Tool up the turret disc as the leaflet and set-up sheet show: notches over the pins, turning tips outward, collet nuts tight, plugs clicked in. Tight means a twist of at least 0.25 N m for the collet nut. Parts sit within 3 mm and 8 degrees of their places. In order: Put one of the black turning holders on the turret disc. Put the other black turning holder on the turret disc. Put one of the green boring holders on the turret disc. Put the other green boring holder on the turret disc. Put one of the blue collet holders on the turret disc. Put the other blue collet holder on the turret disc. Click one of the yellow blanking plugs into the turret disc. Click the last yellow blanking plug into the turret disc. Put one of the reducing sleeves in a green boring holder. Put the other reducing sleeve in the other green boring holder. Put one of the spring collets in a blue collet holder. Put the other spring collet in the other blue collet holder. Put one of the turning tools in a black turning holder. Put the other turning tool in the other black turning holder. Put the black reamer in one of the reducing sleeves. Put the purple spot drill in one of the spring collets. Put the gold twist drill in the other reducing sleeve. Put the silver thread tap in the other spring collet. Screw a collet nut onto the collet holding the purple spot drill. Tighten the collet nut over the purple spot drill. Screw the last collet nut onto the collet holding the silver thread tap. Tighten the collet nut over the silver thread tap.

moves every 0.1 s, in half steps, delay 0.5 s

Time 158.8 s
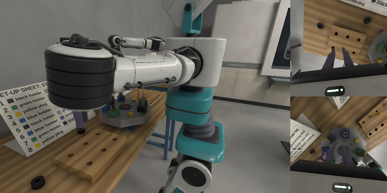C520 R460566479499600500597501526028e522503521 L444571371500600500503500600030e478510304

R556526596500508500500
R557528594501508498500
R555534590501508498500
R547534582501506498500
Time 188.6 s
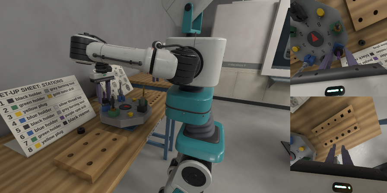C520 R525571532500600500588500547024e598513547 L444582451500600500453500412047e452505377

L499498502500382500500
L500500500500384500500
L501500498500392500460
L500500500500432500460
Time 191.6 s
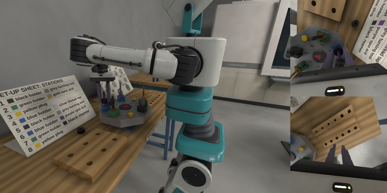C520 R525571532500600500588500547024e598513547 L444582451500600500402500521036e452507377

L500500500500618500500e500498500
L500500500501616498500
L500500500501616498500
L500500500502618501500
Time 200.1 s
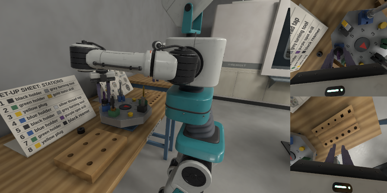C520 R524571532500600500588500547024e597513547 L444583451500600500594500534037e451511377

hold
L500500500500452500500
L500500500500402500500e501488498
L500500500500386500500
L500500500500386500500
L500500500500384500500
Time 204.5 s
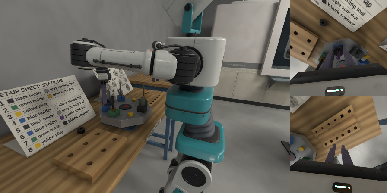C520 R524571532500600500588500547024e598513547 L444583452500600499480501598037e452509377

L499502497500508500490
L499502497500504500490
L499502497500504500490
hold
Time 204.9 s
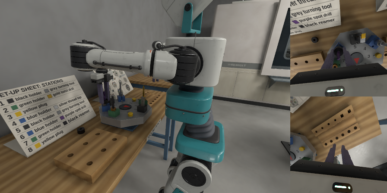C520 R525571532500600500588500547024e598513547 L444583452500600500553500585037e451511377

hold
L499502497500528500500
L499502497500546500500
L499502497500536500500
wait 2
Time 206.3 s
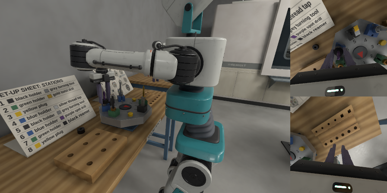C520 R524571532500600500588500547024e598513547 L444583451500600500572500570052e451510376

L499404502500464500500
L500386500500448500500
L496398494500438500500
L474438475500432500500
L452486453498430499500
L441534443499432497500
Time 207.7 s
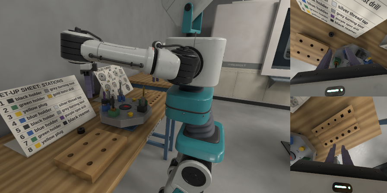C520 R524571532500600500588500547024e598513547 L428570436500600500478500597056e451503365

L495600496501446503500
L500562500502468501500
L500520500
hold
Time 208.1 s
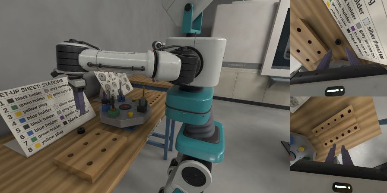C520 R524571532500600500588500547024e598513547 L417591425501600500427501569056e450514359

hold
L499518502499500502500
L498534504
L499536502
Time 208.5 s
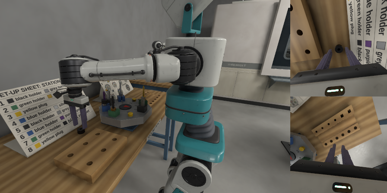C520 R524571532500600500588500547024e598513547 L416608424500600500409500542056e450521360

L500528500
hold
L500504500
hold
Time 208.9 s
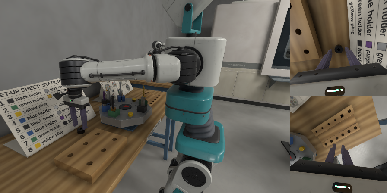C520 R525571532500600500588500547024e598513547 L416609424500600500409500542056e450522360

L500500500500498500460
L500500500500498500460
L500500500500500500460
L500500500500500500460
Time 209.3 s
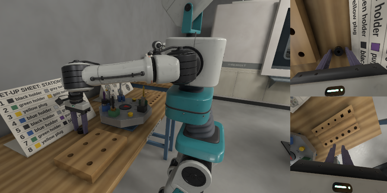C520 R525571532500600500588500547024e598513547 L416615424500600500409500542056e451525362

L500500500500500500463
hold
hold
hold
hold
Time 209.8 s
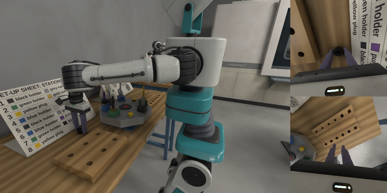C520 R524571532500600500588500547024e598513547 L416615424500600500409500541037e451525362

hold
L500462500
L502428501e496458489
L499442502
L501482498
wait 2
L500448500500462500500
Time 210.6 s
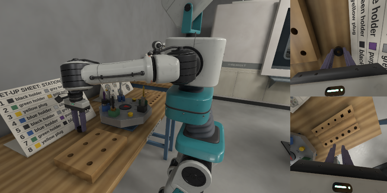C520 R524571532500600500588500547024e597513547 L416608425499600500409499541037e450520360

L501398503500424500500
L506378507500408500500
L512384512500404500500
L519390529501402498500
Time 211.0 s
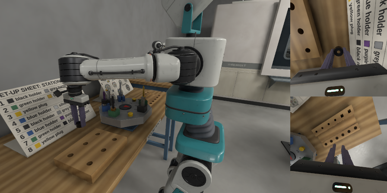C520 R524571532500600500588500547024e597513547 L416605424500600500409500541037e450519360

L530398543501402498500
L544412561500402500500e509448546
L553430574500402500500e512450559
L561452586503402499500
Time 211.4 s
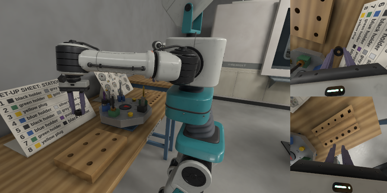C520 R525571532500600500588500547024e598513547 L416585425499600500401499487037e450511359

L564466594504402500500
L565476595505402498500
L567480596508402497500
L566482598511402496500
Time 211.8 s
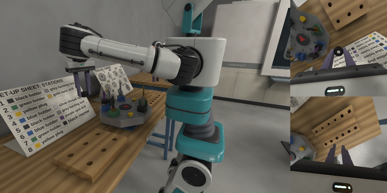C520 R524571532500600500588500547024e597513547 L426562438499600500443500418037e452497368

L566482598511402496500
L567486596509402495500
L567494596505402494500
L560516584496410494500
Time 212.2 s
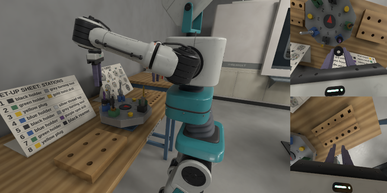C520 R524571532500600500588500547024e597513547 L440556460499600503514503401037e457492384

L552534567486422493500
L532528540489450495500
L512510517496480500500
hold
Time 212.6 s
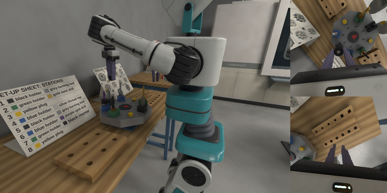C520 R524571532500600500588500547024e597513547 L453554478498600508571507430037e462489396

hold
L498500499
hold
L500504500
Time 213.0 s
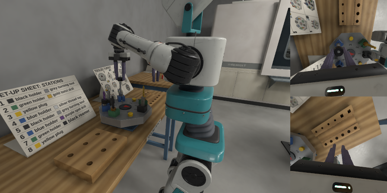C520 R525571532500600500588500547024e598513547 L462559491500600500596500471037e476494417

L500520500501500498500
L498534499
L498536499
L501530498
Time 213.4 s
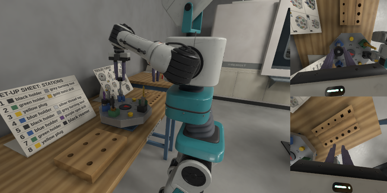C520 R524571532500600500588500547024e598513547 L462559491499600500596501471037e476494417

L501516498
L500504500
hold
hold
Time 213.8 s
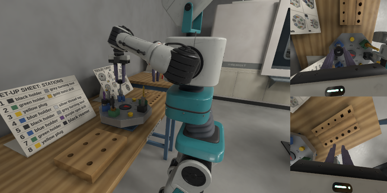C520 R524571532500600500588500547024e598513547 L462565491500600500596500471037e475497417

L502528501
L500556500
L500562500
L498550499
L500536500
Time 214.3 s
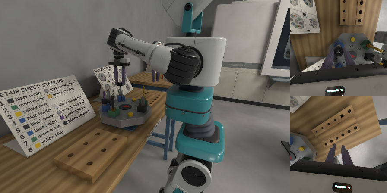C520 R524571532500600500588500547024e598513547 L461567491500600500596500471037e474498416

L500522500
L500510500
L500504500
hold
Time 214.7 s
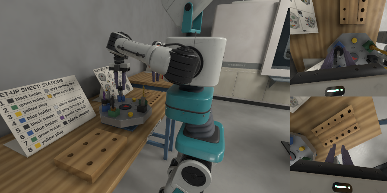C520 R524571532500600500588500547024e598513547 L462578491500600500596500471037e473503417

hold
L500504500502550501500
L500504500502598501500
L500504500502614501500
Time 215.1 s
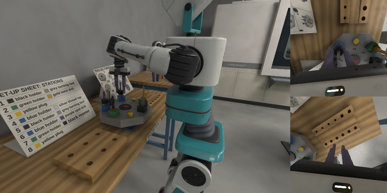C520 R525571532500600500588500547024e598513547 L461581491500600500596500471037e473505417

L500504500502616501500
L500504500502616501500
L500506500502616501500
L500506500502616501500
L500506500502616501500
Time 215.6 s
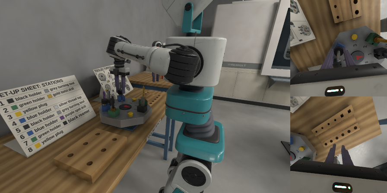C520 R525571532500600500588500547024e598513547 L461582491500600500573500431037e472506417

L500506500502616501500
L500504500500616500500
L500504500500616500500
L501504498501616498500
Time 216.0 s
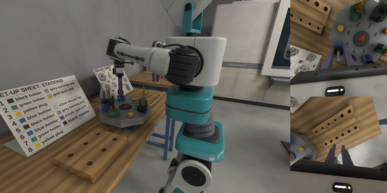C520 R525571532500600500588500547024e598513547 L461582491500600500494500400037e472507417

L501504498500616500500
L501504498500616500500
L500504500500616500500
L500504500500616500500
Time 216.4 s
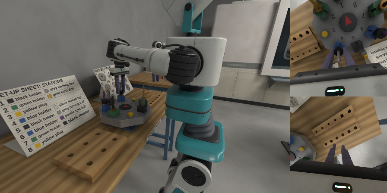C520 R525571532500600500588500547024e598513547 L461582491500600500420500440037e472509416

L500504500500616500500
L500504500500616500500
L500504500500616500500
L500504500502616501500
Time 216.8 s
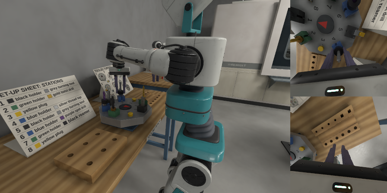C520 R525571532500600500588500547024e598513547 L462582491500600500401500511037e471509416

L500504500502616501500
L500504500501616503500
L500504500501616503500
L500504500500616500500
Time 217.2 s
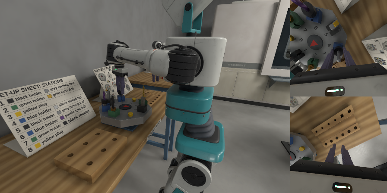C520 R525571532500600500588500547024e598513547 L462582491500600500454500589037e471511416

L500504500500616500500
L500504500500608500500
L500504500500568500500
L500504500500526500500
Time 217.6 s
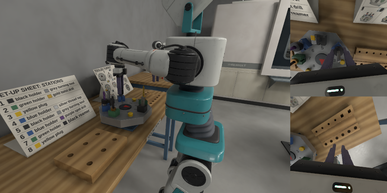C520 R525571532500600500588500547024e598513547 L462582491500600500538500593037e471511416

hold
hold
L500504500500500500514
L500504500500500500510
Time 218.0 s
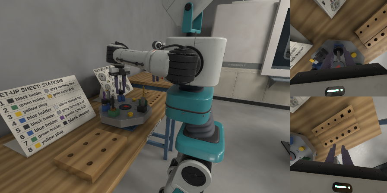C520 R525571532500600500588500547024e598513547 L462582491500600500593500537037e471512416

hold
L500502500
hold
hold
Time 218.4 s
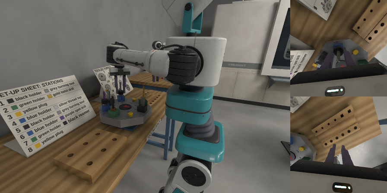C520 R525571532500600500588500547024e598513547 L462582491500600500595500533037e471512416

hold
hold
L500500500500450500500
L500500500500402500500
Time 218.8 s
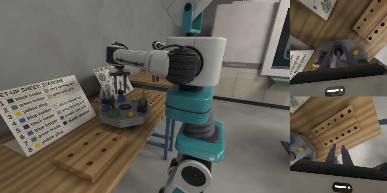C520 R524571532500600500588500547024e598513547 L462582491500600500595500533047e471512416

L500500500500386500500
L500500500501384498500
L500500500501382498500
L498500499500382500500e501490498
L500500500500384500500
L502498501501384498500
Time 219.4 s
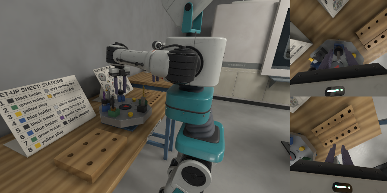C520 R524571532500600500588500547024e598513547 L462582491500600500569500572047e471512416

L500498500501382498500
L498500499501382498500
L500500500501384498500
L500500500498384499500
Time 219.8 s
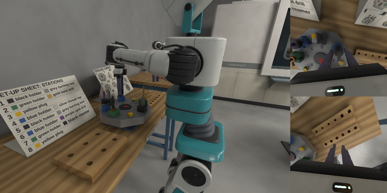C520 R525571532500600500588500547024e598513547 L461583491499600501488499599047e471511416

L500500500498384499500
L502500501500384500500
L500500500500382500500
L500500500500382500500
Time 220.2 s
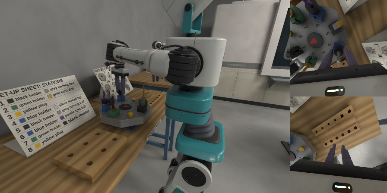C520 R524571532500600500588500547024e598513547 L462582491500600501415500553047e471510416

L500500500500384500500
L500500500501384498500
L500500500501384498500
L500500500500384500500
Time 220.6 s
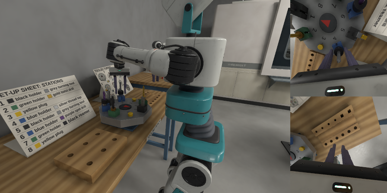C520 R524571532500600500588500547024e597513547 L462582491500600500405500468047e472509416

L500500500500382500500e503486504
L500498500500382500500
L500498500498384499500
L500500500499384497500
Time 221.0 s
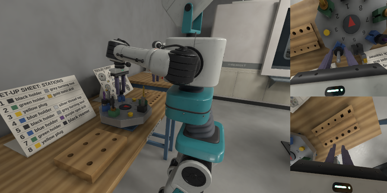C520 R525571532500600500588500547024e598513547 L462582491500600501465501406047e471508416

L500500500501384498500
L500500500500392500460
L500500500500432500460
L500500500500476500460
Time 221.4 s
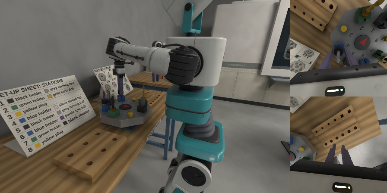C520 R525571532500600500588500547024e598513547 L462582491500600501551501414047e472506417

hold
L500500500500500500490
L500500500500500500490
L500500500500500500490
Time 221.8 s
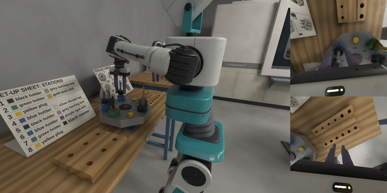C520 R524571532500600500588500547024e598513547 L461582491500600501596500472047e472505417

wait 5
L500500500500550500500
L500500500500598500500
L500500500500616500500
L500500500499616502500
L500500500499616502500
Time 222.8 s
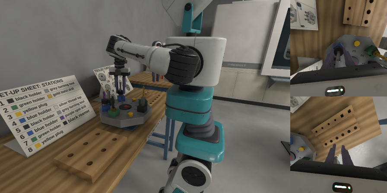C520 R524571532500600500588500547024e598513547 L462582491500600501598500482037e472504417

L500500500500618500500
L500500500500618500500
L500500500502618501500
L500500500502618501500
